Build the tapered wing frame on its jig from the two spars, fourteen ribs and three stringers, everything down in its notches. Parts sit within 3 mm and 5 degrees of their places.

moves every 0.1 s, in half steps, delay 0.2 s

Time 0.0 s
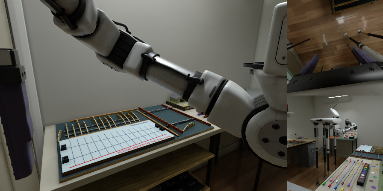C514 R465522269500600500585500552110e485495351

hold
R502494503
R503486508
R506472524
R515456548500502500500e529478533
R524446573500504500500e556460556
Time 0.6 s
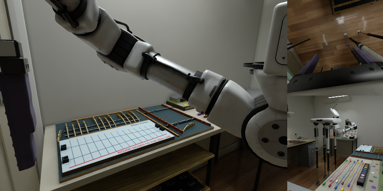C514 R465520270500600500585500552110e485495352

R533442593500504500500e569466569
R536448606500504500500e568488575
R537458612500504500500e585484578
R537472615502504499500e590492579
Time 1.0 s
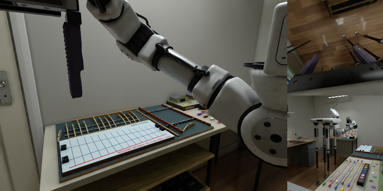C514 R471508287500600500587501550110e496489363

R539486613502504499500e594502574
R537498612501506497500e603506569
R537502615e614502561
R537500615502504499500e621500552
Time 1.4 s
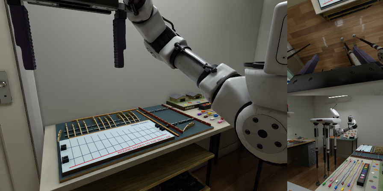C514 R479503311500600499588501547110e514488379

R539498613500504500500e626500542
R539500613500506500500e624500529
R539500613e621498516
R537500612502504499500e614496506
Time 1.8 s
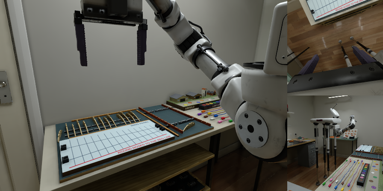C514 R487503336500600499590500544110e540488391

R537500612502506499500e606496497
R537500615e597496491
R537500615503504501500e587496486
R537500612503506501500e576496484
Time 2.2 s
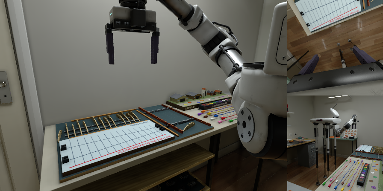C514 R495503360500600499591500541110e565488393

R537500612e563496483
R537500615500504500500e551496483
R537500615500506500500e540496484
R537500612502506499500e527494487
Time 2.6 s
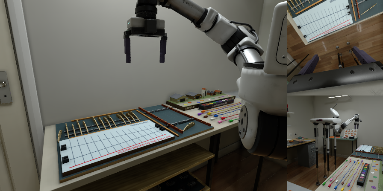C514 R503503384500600500592500538110e582488389

R535500608502504499500e518496491
R532500596502504499500e508496495
R525500579e503498498
R515500552503502501500e500496500
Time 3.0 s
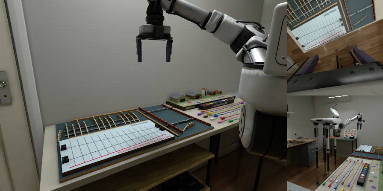C514 R511503408500600499594500535110e588487387

R506500527e500500500
R500500512e497498499
hold
hold
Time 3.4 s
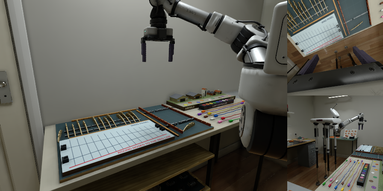C514 R515503418500600500594500534110e589487386

hold
B505499500
B516498500
R499502503 B532496500
B545494500
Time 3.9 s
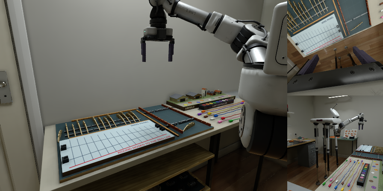C514 R514503418500600500594500534110e588486387

B554492500
B556492500
B553492501
B544494501
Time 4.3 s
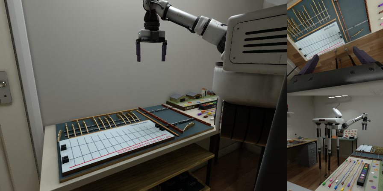C514 R507503434500600500594500534110e582486403

B531496500
B515498500
hold
hold
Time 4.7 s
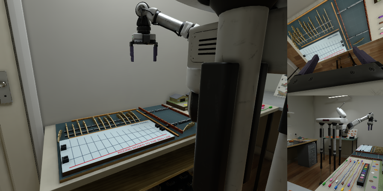C514 R499504453500600500594500534110e574486421

hold
hold
hold
hold
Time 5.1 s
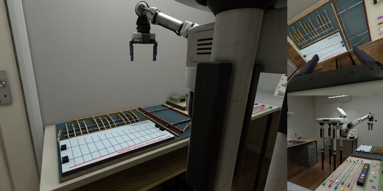C514 R499503453500600500594500534110e573486422

R501506502500500500460
R502518503500500500460
R507534507500498500460
R513546513500496500460
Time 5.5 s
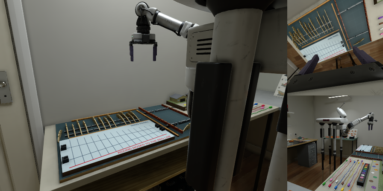C514 R499504453500600500594500534110e574487422

R519562521500494500460
R521576525500492500460e534520494
R525590527500492500460e539520491
R526596526500494500471e537536497
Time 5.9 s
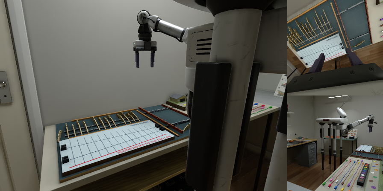C514 R502513456500600500593500536061e578493423

R525604527500492500500
R526610528500492500500
R525612527500492500500
R525610527500494500500
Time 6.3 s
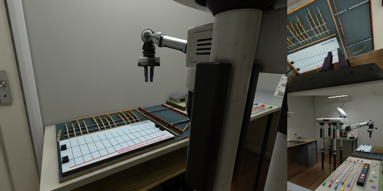C514 R507534462500600500591500541018e585500423

R525606527500492500500
R525602527501492502500
R525592527501492502500
R524582525500494500500
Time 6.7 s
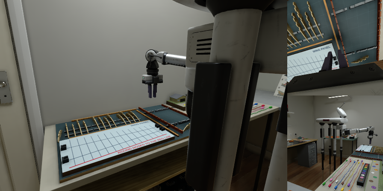C514 R512558468500600500589500546018e590513423

R520568520500494500500
R515554516
R509536511502498499500
R506522506
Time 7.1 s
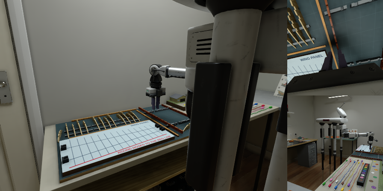C514 R517576473499600500586501551018e593523423

R501510502
hold
hold
hold
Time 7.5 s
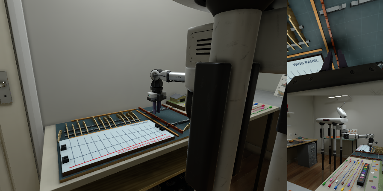C514 R519582474500600500586500552018e594525423

R500508500
R499518498498500501500
R499528498
R499532498
R499528498
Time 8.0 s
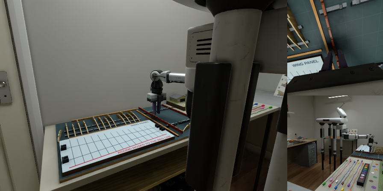C514 R518584474500600500586500552018e594526423

R502522499
R500512500
R500504500500500500482
hold
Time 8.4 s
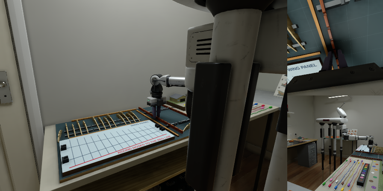C514 R518590474499600500586501552018e594529423

hold
hold
hold
hold
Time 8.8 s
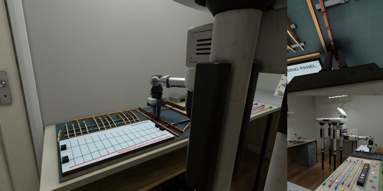C514 R518590474499600500586501552016e594530423

R500498500
R500490500
R496480498500504500500
R487470484500512500500
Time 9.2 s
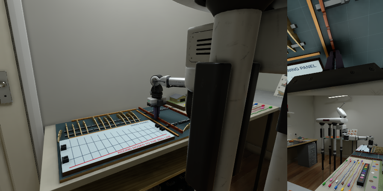C514 R518590474499600500586501552006e594529423

R474466467500524500500
R455472446500540500500
R440480427500556500500
R429490413500566500500
